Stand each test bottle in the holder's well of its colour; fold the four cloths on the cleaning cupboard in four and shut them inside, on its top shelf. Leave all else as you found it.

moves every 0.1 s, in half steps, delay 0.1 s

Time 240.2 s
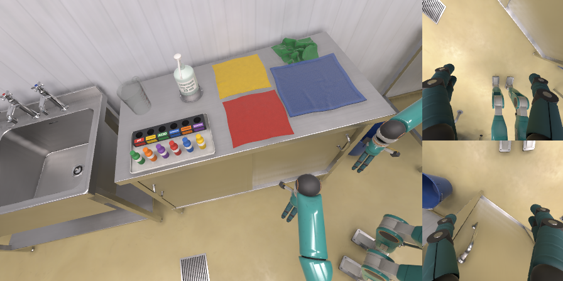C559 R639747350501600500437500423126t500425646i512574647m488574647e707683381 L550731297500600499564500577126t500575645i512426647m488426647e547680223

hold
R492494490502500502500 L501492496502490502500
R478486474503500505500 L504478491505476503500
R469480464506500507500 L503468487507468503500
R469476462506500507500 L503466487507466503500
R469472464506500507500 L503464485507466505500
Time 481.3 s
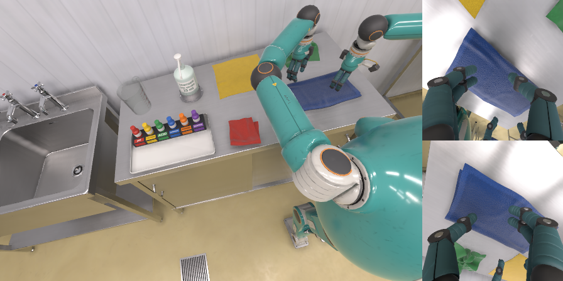C559 R605673403497600508428503431055t500463645i512535646m488535647e680622388 L569673422501600491572506570055t500536646i512465646m488465647e524620367

R476502483501534504500 L529504504497534497500
R474504483501534504500 L531504503500534498500
R472504484501532504500 L534504505500532498500
R470504486501532506500 L534504505498532498500
R469506488501534506500 L534506505498534498500
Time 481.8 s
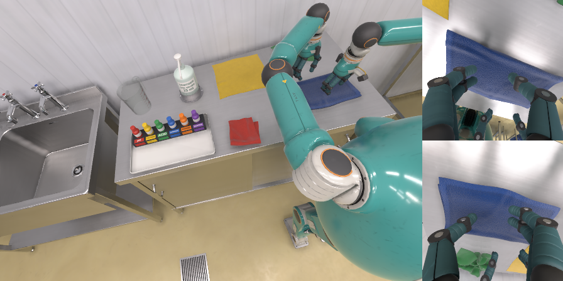C559 R598674398496599510410500456055t500463645i512535646m488535647e675623389 L577674423500599489590505544055t500536646i512465646m488465647e533620368

R468508493501534506500 L534508505500532498500
R468508495501530504500 L532508505500530498500
R479504496500518502500 L519504504500520498500
hold
L500500500
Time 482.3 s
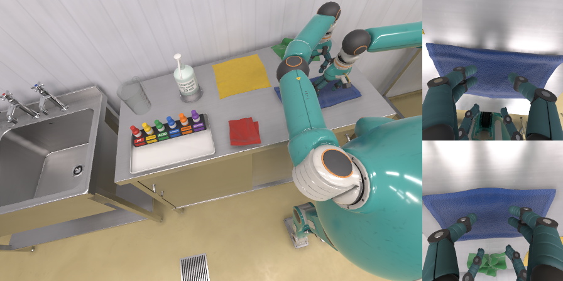C559 R590675396495599512402497482055t500463645i512535646m488535647e667625390 L585675424499599487598504518055t500536646i512465646m488465647e544620369

hold
hold
R500512502t500495500i500505500m500505500 L500512500t500505500i500495500m500495500
R501524504 L500524500
R499530504m500505500 L502532500
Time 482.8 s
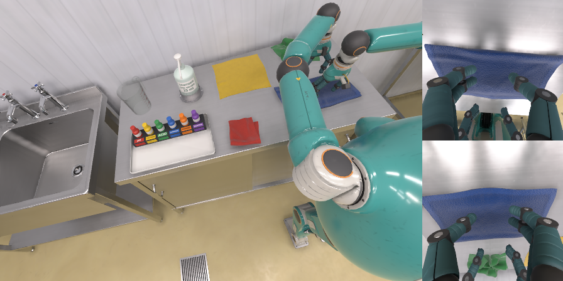C559 R590677396495599512402497482059t500461645i512537646m488537647e667626390 L585677424499599488598503518059t500539646i512463646m488463647e544620369

R499528504 L502530502
R500530502 L500530500
R501528504 L500528500
R499528504 L500528500
R499528504498500500500 L500528500
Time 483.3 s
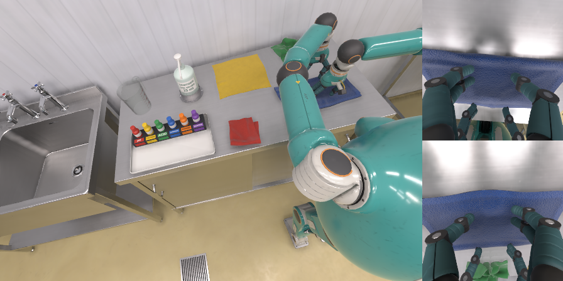C559 R590685397495599512402497482064t500459645i512540646m488540647e668630389 L585685424499599488598503518064t500541646i512460646m488460647e544625369

R500518502 L498518500
hold
hold
hold
hold
R500504502 L500504500
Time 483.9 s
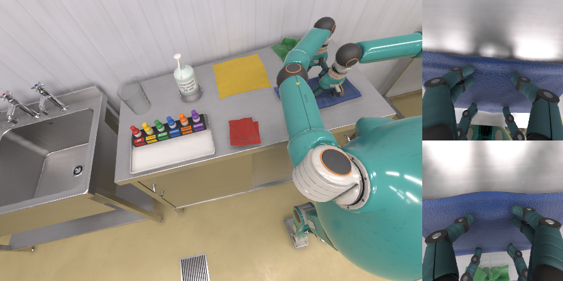C559 R590688398495599511402497482064t500459645i512540646m488540647e668632389 L585688424499599488598503518064t500541646i512460646m488460647e544626369

R498506502 L502506500
R498508500 L502508498
R500508500 L500508498
R500510500 L498508500
R500510502 L500508500
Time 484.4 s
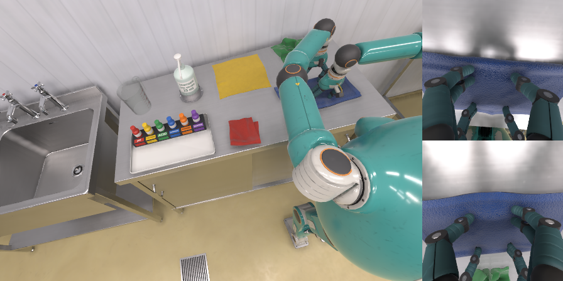C559 R590689398495599511402497482065t500459645i512540646m488540647e668633389 L585689423499599488598503518064t500541646i512460646m488460647e544627369

R500510502t500500501 Li500499501
Ri500501501 L500508500t500501500
Lm500499500
Rt500504501i500496501m500496500 Lt500496500i500504500m500504500
R500508500t500505500i500495500m500495500 L500508500t500495500i500505500m500505500
hold
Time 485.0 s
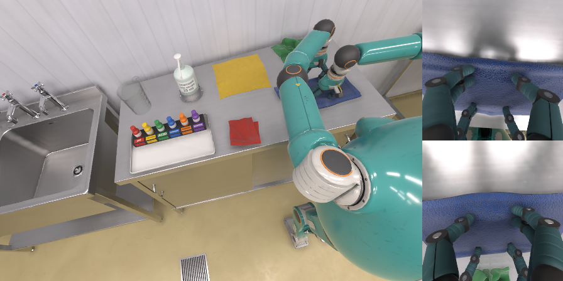C559 R590690398495599511402497482064t500459646i512540647m488540647e667633389 L585690423499599488598503518064t500541645i512460647m488460647e544628369

Rt500505500i500495500m500495500 Lt500495500i500505500m500505500
Rt500505500i500495500m500495500 L498506500t500495500i500505500m500505500
R500506502t500505500i500495500m500495500 Lt500495500i500505500m500505500
Rt500505500i500495500m500495500 Lt500495500i500505500m500505500
Rt500505500i500495500m500495500 Lt500495500i500505500m500505500
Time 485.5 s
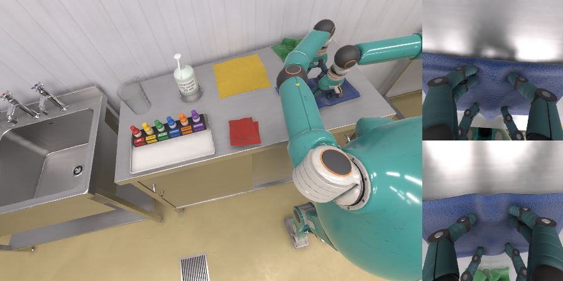C559 R590690398495599511402497482053t500463645i512534647m488534647e667633389 L585690423499599488598503518053t500536645i512465646m488467647e544628369

Rt500505500i500495500m500495500 Lm500505500
Rt500505500i500495500m500495500 Lt500496501i500504501m500505500
R500508500t500505500i500495500m500495500 Lt500496501i500504501m500505500
Rt500504500i500495500m500495500 Lt500495501i500504501m500505500
Rt500504500i500495500m500495500 Lt500495500i500505500m500505500
